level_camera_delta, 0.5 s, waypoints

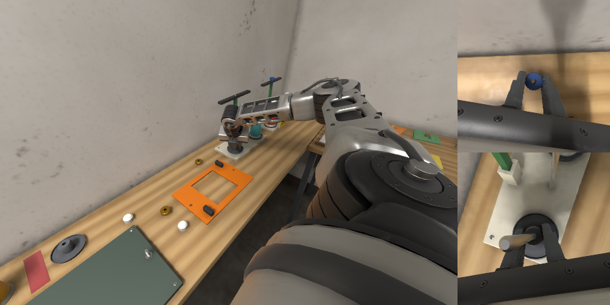R 28 419 627, 8 87 49, 99 0 -16, 26. L -695 415 -91, -27 88 38, 81 0 58, 25. Base. Head -52 36. Camera 1242, 0 59 81, 100 0 0

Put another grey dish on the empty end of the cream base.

R500509500500500501516 L500500500500500500476 B500500500
